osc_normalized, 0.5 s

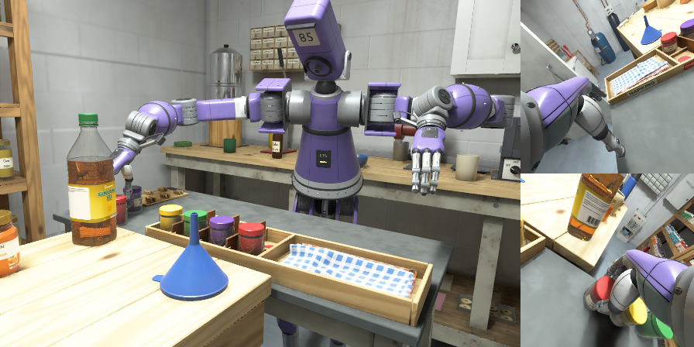R 558 -493 71, 0 0 -100, 96 -29 0, 48, tips 15 15 124, 22 79 125, 3 78 125, -13 72 122. L 492 268 162, 9 -1 -100, -99 11 -9, 96, tips 15 12 123, 21 -106 124, 4 -106 125, -12 -107 121. Base. Camera 1385 151 333, -94 -27 -18, -28 96 3

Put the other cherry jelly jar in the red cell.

[0.009, 0.048, 0.357, 0.000, 0.000, 0.000, 0.31, 0.000, 0.000, 0.000, 0.000, 0.000, 0.000, 0.000, 0.000, 0.000, 0.000, 0.000, 0.000, 0.000, 0.000, 0.000, 0.000, 0.000, 0.000, -1.00, 0.000, 0.000, 0.000, 0.000, 0.000, 0.000, 0.000, 0.000, 0.000, 0.000, 0.000, 0.000, 0.000, 0.000, 0.000]
